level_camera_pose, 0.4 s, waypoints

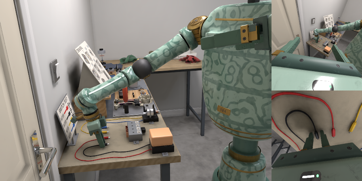R -172 518 878, 21 98 1, -9 1 100, 24. L 167 60 438, -64 22 73, 77 13 63, 110. Base. Camera 533, -2 31 95, 100 5 0
R457630470521598501491501600024 L542515359436522573577513563110 B500500500

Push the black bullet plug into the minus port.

R457630469520598501491501600000
